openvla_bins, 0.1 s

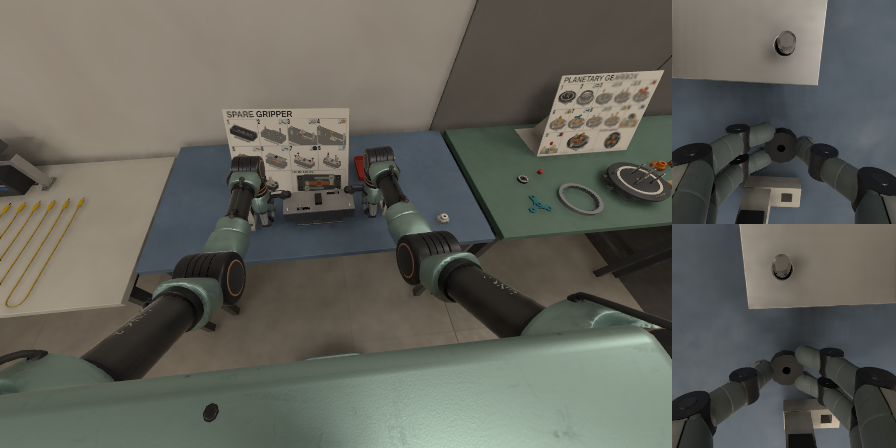R 116 -48 859, 0 54 84, -11 -84 54, 16, tips 0 -17 144, 12 17 147, -12 15 146. L -230 -17 839, 0 54 84, 10 84 -54, 15, tips 0 16 144, 12 -15 145, -12 -17 146. Base. Camera 1530, 0 -54 -84

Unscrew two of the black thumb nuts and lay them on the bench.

129 130 131 128 128 128 2 128 128 128 128 128 128 128 128 128 128 130 132 128 128 128 1 128 128 128 128 128 128 128 128 128 128 128 128
